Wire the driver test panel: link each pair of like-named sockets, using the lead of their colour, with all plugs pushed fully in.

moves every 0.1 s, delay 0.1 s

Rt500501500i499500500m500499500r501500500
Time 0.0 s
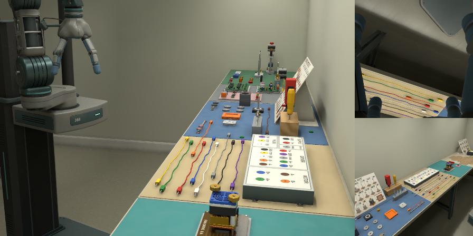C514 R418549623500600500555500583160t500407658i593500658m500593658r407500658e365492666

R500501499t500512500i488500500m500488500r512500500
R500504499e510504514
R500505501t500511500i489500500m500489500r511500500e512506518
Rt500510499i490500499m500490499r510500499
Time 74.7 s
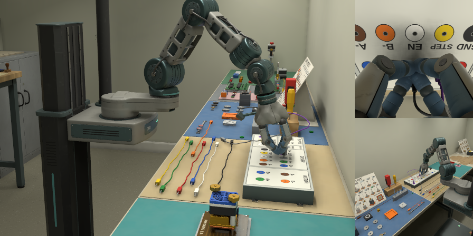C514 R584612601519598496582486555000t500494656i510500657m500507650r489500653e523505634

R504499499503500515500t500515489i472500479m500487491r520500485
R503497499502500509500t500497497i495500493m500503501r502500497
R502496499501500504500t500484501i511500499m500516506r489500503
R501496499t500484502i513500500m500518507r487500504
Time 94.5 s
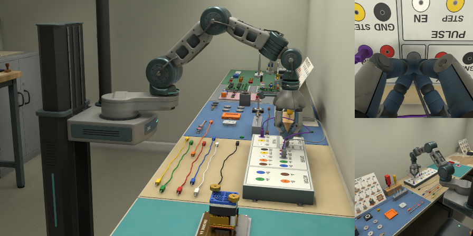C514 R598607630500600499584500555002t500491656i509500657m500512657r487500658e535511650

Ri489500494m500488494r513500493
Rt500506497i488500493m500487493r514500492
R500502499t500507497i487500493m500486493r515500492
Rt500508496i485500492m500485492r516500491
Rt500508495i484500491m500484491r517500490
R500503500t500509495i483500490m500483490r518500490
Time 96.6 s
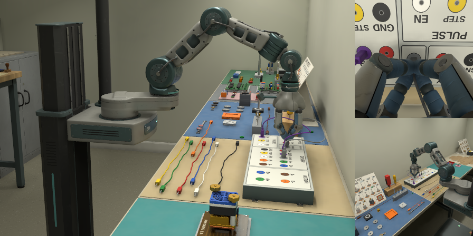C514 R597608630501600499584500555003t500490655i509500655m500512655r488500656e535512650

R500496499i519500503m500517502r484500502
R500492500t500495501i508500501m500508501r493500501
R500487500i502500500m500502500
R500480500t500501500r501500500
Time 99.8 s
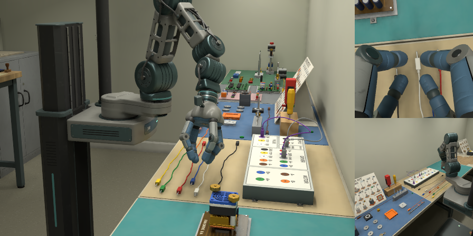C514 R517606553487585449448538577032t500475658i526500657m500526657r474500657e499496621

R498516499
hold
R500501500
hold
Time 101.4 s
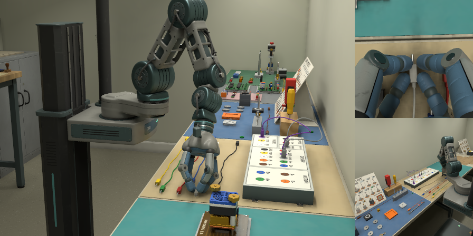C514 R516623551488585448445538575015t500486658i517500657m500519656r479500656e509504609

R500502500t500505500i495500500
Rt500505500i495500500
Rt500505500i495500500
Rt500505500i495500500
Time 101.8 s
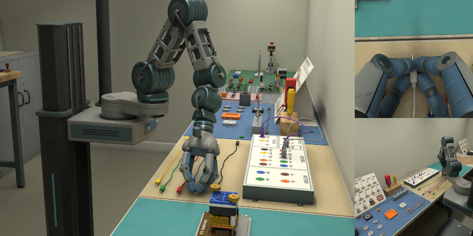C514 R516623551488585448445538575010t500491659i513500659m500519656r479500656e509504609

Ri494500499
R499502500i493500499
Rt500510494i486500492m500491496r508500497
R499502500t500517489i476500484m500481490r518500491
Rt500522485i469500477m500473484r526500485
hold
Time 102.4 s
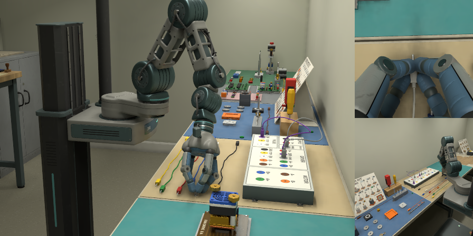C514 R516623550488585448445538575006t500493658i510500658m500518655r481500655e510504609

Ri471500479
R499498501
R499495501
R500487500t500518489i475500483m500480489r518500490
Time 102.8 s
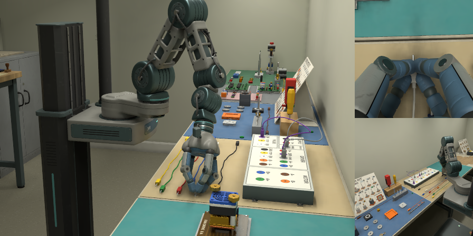C514 R516623551488585448445538575005t500493658i510500658m500517655r482500655e509503610

R501479501t500515491i479500487m500484492r514500493
R505474505
R511474510i479500486m500484491
R511481510t500516490i477500485m500482490r516500491
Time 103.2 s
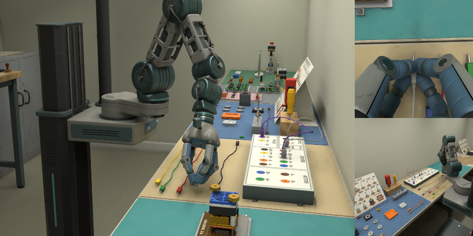C514 R517614552488585448445538575006t500493658i510500658m500517656r482500655e503498617

R506492505t500518489i474500483m500479488r519500490
Rt500516490i477500485m500482490r516500491
R500500499t500515491i479500486m500483491r515500492
hold
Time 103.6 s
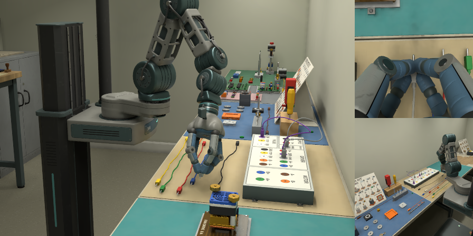C514 R520610554488585448445538575006t500493658i510500658m500517656r482500655e503497619

hold
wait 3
R500488501500501499500
R502475503500502497500
R505467507501505493500
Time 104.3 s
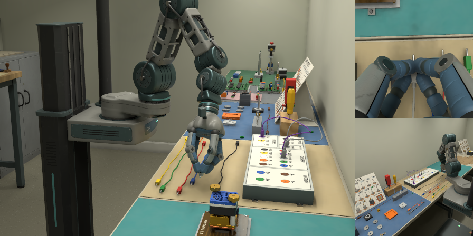C514 R520607554488585448446538575006t500493658i511500658m500517656r482500655e499495622

R509466510503509489500t500516490i477500485m500482490r516500491
R513470513504511487500t500518489i474500483m500479488r519500490
R516476516504512486500t500519488i472500481m500476486r521500488
R517483517504512486500t500520487i471500480m500475485r522500487
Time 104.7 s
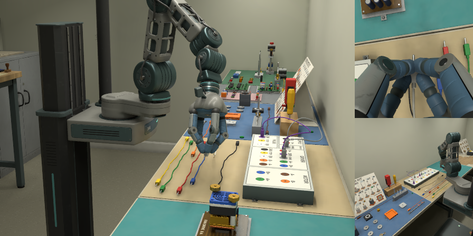C514 R524594559496588453464543583005t500493658i510500658m500517655r482500655e489492632

R516489516504512487500
R516495516505512487500t500518488i474500482m500479487r519500489
R517499517505512487500t500515491i479500487m500484491r514500493
R517501517505511488500i477500486m500482490r515500492
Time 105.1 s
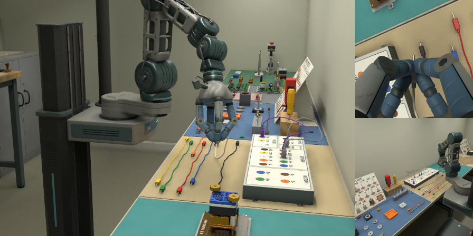C514 R532590567506591458488542590005t500493658i510500657m500517655r482500655e486492637

R517501517506511488500t500518489i475500483m500479488r518500490
R516502517507512487500t500516490i476500485m501481489r517501491
R516502517507512487500t500515491i478500486m501483491r514501492
R517502518507512488500t500517490i476500484m501481489r517501491e502500508
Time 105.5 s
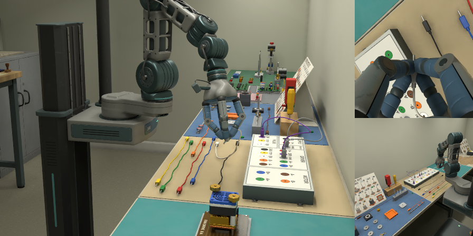C514 R539590574516592464512534593005t500493658i510500658m500517655r482500655e485492640

R518502518507512489500t500518488i473500482m501478487r520501489
R518502517507512489500t500520487i471500480m501475485r522501487
R517502517508512488500
R517501518508512488500m501475485r522501487
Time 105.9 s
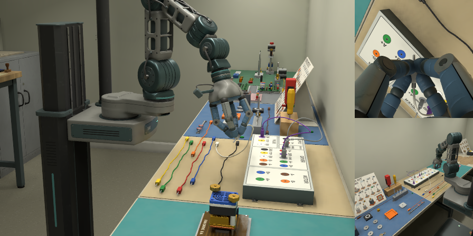C514 R547591582526592470534521592005t500493658i510500657m500517655r482500655e486491642

R517501518508512489500r522501487
R518502518509511490500m501476485r522501487
R518502517510511490500m501476485r522501487
R518502517510512490500m501475485r522501487
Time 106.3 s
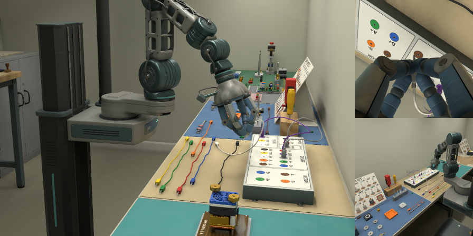C514 R555592590536590476551502586005t500493658i510500657m500517655r482500655e487492643

R518502518510512490500m501476485r522501487
R519502519510511490500m501476485r522501487
R518503518510511490500m501476485r522501487
R517508517511511490500m501476485r522501487
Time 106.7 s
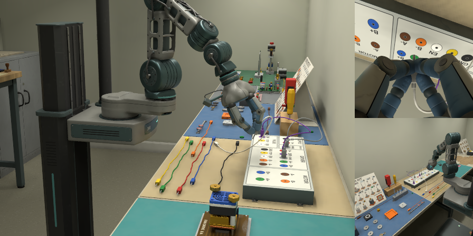C514 R563593598545587482565482574005t500493658i510500657m500517655r482500655e489492644

R515514515511511491500m501476485r522501487
R511523511510509493500m501476485r522501487
R507530507507506494500m501476485r522501487
R503529503504504496500m501476485r522501487
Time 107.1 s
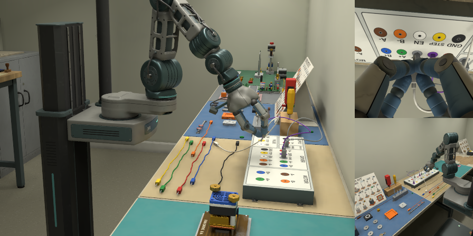C514 R569600604553584488571464560005t500493658i510500657m500517655r482500655e497493638

R500523501m501476485r522501487
R500512500m501476485r522501487
Rt500515491i478500486m501483491r515501492
Ri479500487m501484491r514501493
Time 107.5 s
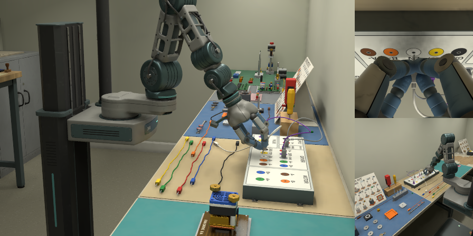C514 R570609604555583488572460557005t500493658i510500658m500517655r482500655e502494633

Rm501483491r514501493
Rm501483490r514501492
Rm501483491r514501492
Rm501483491r514501492
R500502500t500519488i473500481m501477486r520501488
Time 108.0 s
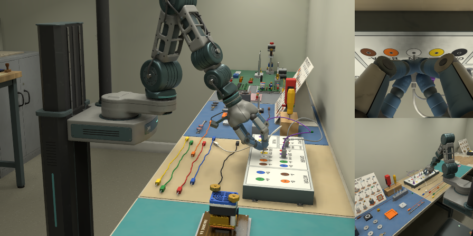C514 R570608604555583488572460557005t500493658i511500658m500517655r482500655e502494634

R501505499t500519487i471500480m501476485r521501487
R502507499500499501500t500520487m501476485r522501487
R504505499m501476485r521501487
R504503499m501476485r521501487
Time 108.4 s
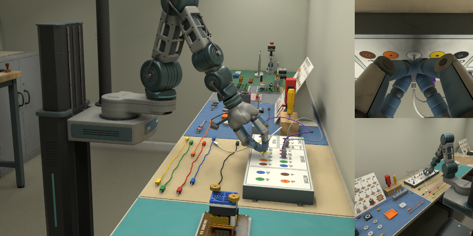C514 R571610604554583489572461558005t500493657i510500657m500517655r482500655e504495632

R504503499m501476485r521501487
R502502500501500501500m501476485r521501488
R498500501501500502500t500521486i470500478m501474484r523501486
R494500501501500503500i470500479m501475485r522501487
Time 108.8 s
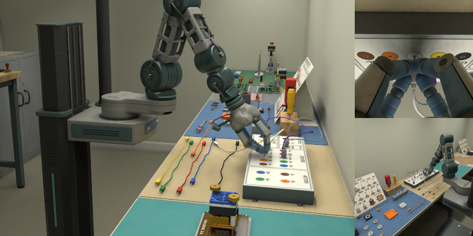C514 R572611604553584489572461557005t500493657i510500657m500517655r482500655e505496631

R491499502501500504500t500520487i471500480m501476485r521501488
R492500501501500508500t500521486i468500477m500473483r525500484
R497501500502500514500t500523484i465500473m500470480r529500481
R501501500504500518500t500526481i462500469m500467476r532500477
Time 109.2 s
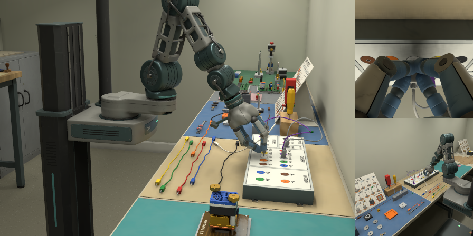C514 R569611604546588491575467557004t500494657i510500657m500517655r482500655e505495634

R502503500504501519500
R503504500504501519500
R502503500504500520500
R502501499503500518500t500522484i465500472m500470479r530500480
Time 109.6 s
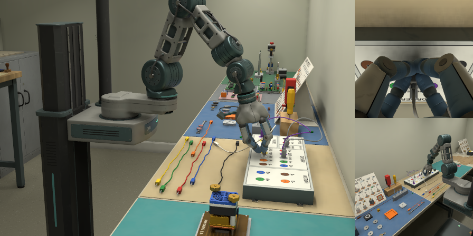C514 R569612604520598496582485555002t500495656i510500657m500516655r483500655e513498633

R501500500502500514500t500507492i482500485m500482489r518500490
R500499500502500508500t500488499i505500497m500499500r501500500
R500498500501500504500t500480501i515500500m500507502r494500502
R500496500i515500502m500508503r494500503
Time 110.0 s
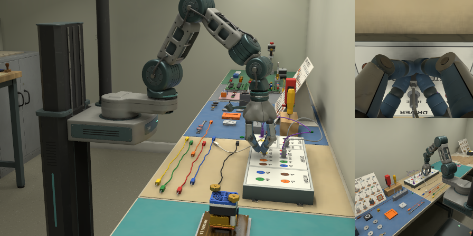C514 R569611604504600499584497555009t500490654i513500655m500518656r481500656e518501632

R502493499500500501500m500507502r494500502
R505491498501500502500t500497501i505500501
R510491497501500503500m500501500r499500500
R512494498i499500500m500499500r501500500
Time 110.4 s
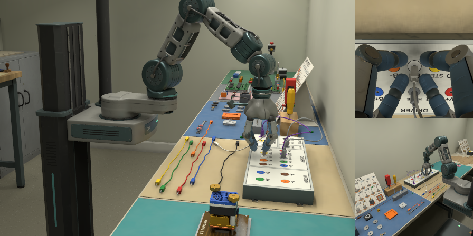C514 R570608604501600500584499555031t500475657i525500657m500525658r475500658e519501632

Rt500501500i499500500
hold
hold
Rt500505500i495500500m500494500r505500500
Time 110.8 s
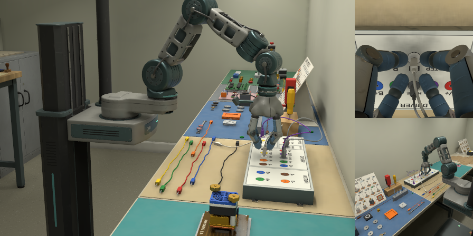C514 R573607603500600500584500555029t500476657i525500657m500524658r476500658e520502632

hold
Rt500505500i495500500r506500500
Rt500505500i495500500m500494500r506500500
Rt500505500i495500500m500494500r506500500
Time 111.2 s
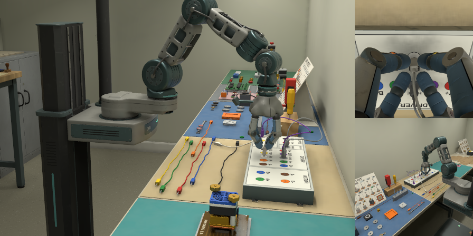C514 R573607603500600500584500555018t500481657i519500657m500518658r482500658e520502632

Rt500505500i495500500r506500500
Rt500505500i495500500m500494500r506500500
Rt500505500i495500500m500500499r501500499
R500501500t500505500i495500500m500500499r500500499
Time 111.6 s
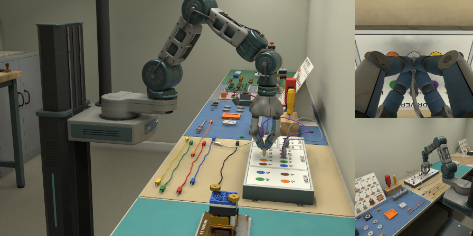C514 R573607603500600500584500555007t500487658i514500658m500514658r486500658e520502632

Rt500505500i495500500
Rt500506500i497500500
Rt500507499i500500499
Rt500508499
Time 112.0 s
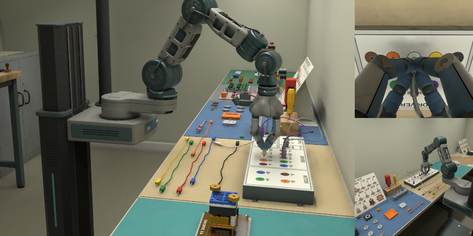C514 R573607603500600500584500555005t500491659i512500659m500515658r485500658e520502632

Rt500507496i491500496m500494497r506500497
Rt500509495i486500494m500489495r511500495
Rt500510494i484500493m500487494r512500494
Ri485500493m500487494r511500495
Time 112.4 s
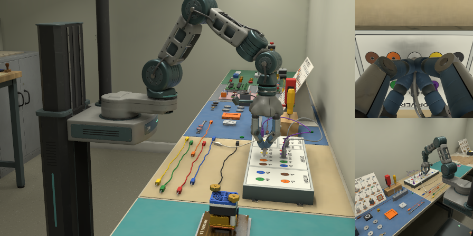C514 R573607603500600500584500555003t500492659i511500658m500514657r489500656e520502632

Rt500511493i484500491m500486493r511500494
Rt500512493i483500490m500485492r512500493
Rt500513493i482500490m500484492r513500493
R501502500t500513493i481500489m500483491r514500492
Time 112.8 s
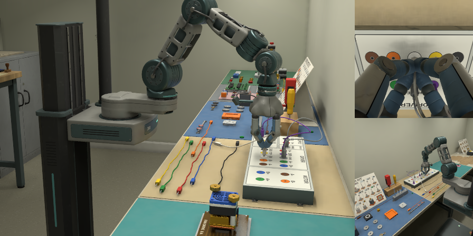C514 R573607603500600500584500555002t500493658i511500658m500513657r489500656e520502632

Rt500514492i480500488m500482490r515500491
R500503500t500514492i478500488r516500491
Rt500515491i477500487m500481489r517500490
R500504501t500516491i476500486m500480488r518500489
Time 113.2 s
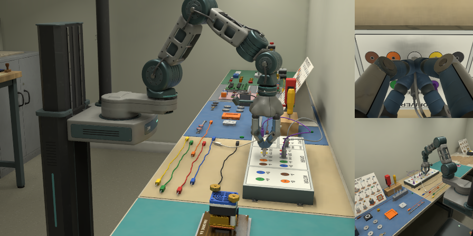C514 R573607603500600500584500555000t500493658i511500658m500512657r490500656e520502632

R501506500t500516490i475500484m500479487r519500488
R501509500t500517489i474500483m500478486r520500487
R501511500t500518489i473500483m500477485r521500487
R500511501i472500482m500476485r522500486
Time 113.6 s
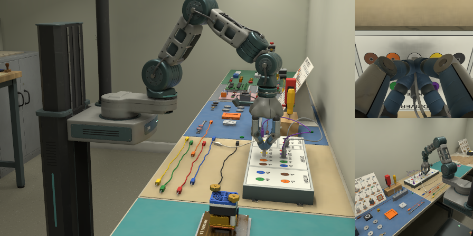C514 R573608603500600500584500555000t500493658i511500658m500512657r490500656e520502632

R501513500t500519488i471500481m500475484r523500485
R501514500t500520488i470500480m500474483r524500484
Rt500520487i469500479m500473482r525500483
Rt500521486i468500478m500472481r526500482
Rt500522486i467500477m500471480
Rt500523485i466500476m500470479r527500481
R501513500t500520487i469500478m500473481r525500483
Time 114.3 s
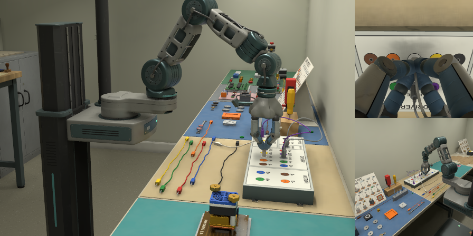C514 R573608603500600500584500555000t500494657i510500658m500512657r490500656e521503632

R501509500t500506493i485500488m500486490r511500491
R501505500t500489499i506500497m500505499r492500500
R501502500t500481500i515500500m500513501r484500502
R501498500t500479502i518500502m500515502r483500503
R500495500t500487501m500513502
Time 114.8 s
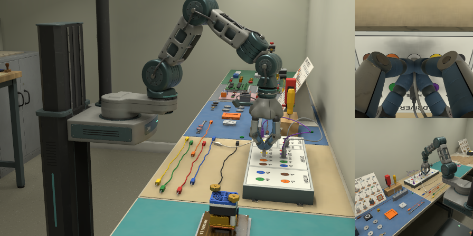C514 R573608603500600500584500555018t500481657i517500656m500518656r482500656e520503632

R500490500t500496501i505500501m500505501r495500501
R500484500t500501500
R499477501r501500500
R498469505501501501500
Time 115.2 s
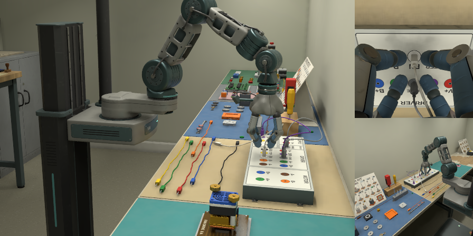C514 R573603603500600500584500555033t500474657i526500658m500526657r473500657e517500633

R493469514503504503500
R486478528505509505500
R480489538507512507500
R477496543508513508500
